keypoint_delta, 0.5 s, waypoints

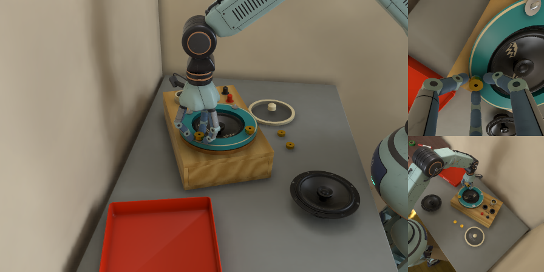R -8 553 793, 0 100 0, 96 0 27, 30, tips 0 -23 147, 20 12 147, -20 11 146. Base. Camera 688, 0 58 82, 100 -1 0

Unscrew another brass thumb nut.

R500500500510501504490501496t500505500i496497500m504498500 B500500500
